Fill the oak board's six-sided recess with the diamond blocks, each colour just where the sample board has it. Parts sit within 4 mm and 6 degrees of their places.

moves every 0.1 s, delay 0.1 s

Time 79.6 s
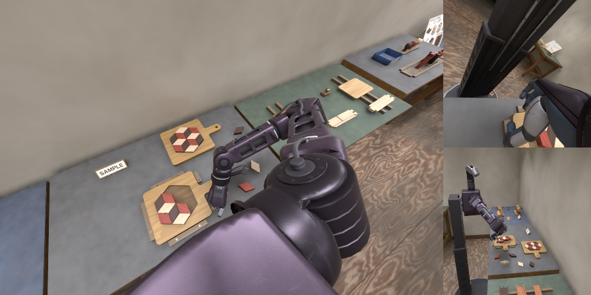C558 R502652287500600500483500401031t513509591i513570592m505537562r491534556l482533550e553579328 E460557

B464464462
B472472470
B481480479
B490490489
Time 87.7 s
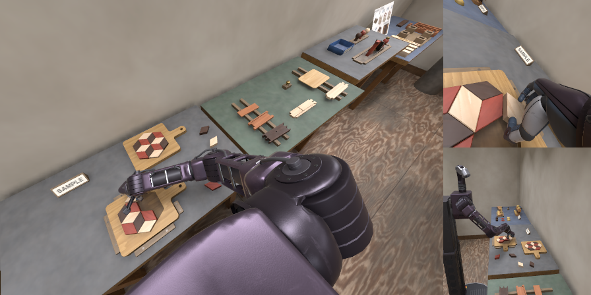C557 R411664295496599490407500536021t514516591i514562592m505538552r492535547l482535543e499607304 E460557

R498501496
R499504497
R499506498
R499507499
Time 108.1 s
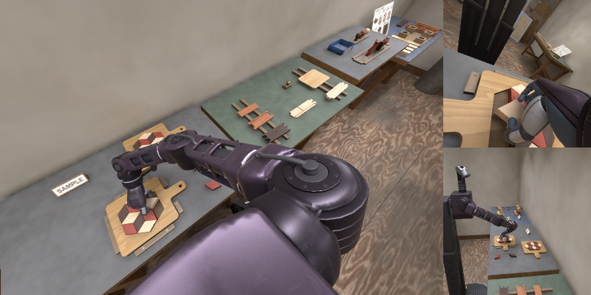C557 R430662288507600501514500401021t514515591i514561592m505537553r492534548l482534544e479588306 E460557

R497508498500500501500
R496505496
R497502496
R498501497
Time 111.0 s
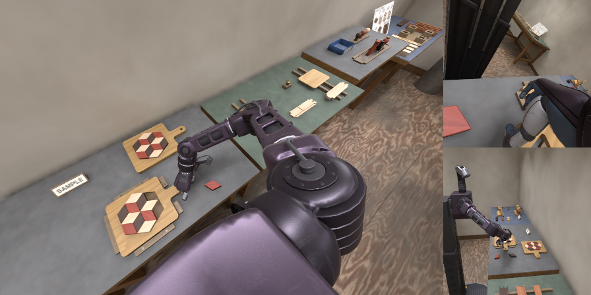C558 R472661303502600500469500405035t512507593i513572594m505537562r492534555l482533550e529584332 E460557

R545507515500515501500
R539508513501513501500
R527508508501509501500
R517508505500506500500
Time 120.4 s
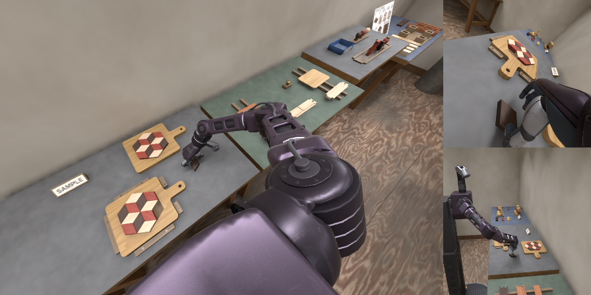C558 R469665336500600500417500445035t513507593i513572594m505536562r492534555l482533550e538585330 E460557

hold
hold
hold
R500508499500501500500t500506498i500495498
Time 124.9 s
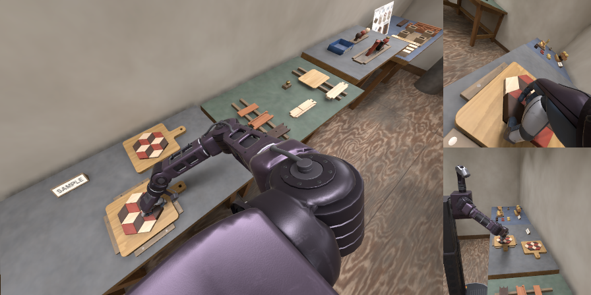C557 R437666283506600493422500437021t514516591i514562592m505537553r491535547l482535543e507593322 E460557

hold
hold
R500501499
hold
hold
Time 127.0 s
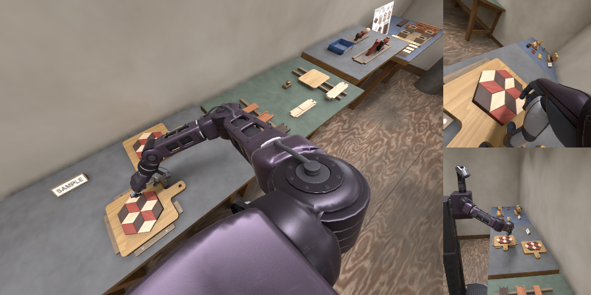C558 R430651300501600499422500438031t512509591i513569592m505536562r492534555l482532550e507583328 E460557

R496497507
hold
hold
hold
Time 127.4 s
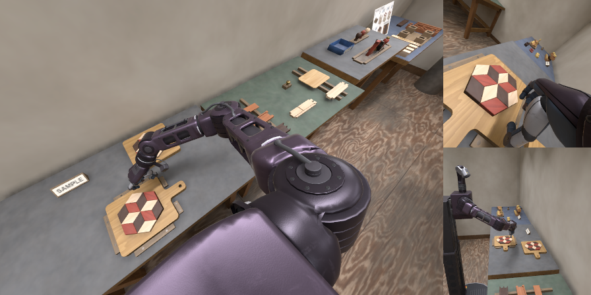C557 R427649305500600500422500438031t512509591i513569592m505536562r492534555l482533550e506583328 E460557

hold
hold
hold
hold
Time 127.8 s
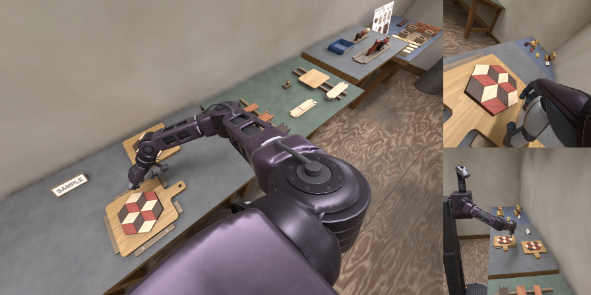C557 R427649304500600500422500438031t512509591i513569592m505536562r492534555l482533550e506583328 E460557

hold
hold
hold
hold
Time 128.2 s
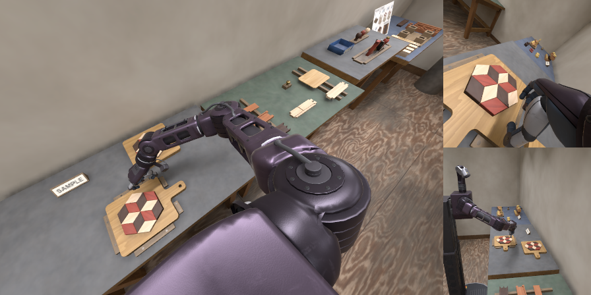C557 R428649304500600500422500438031t512509591i513569592m505536562r492534555l482533550e506583328 E460557

done
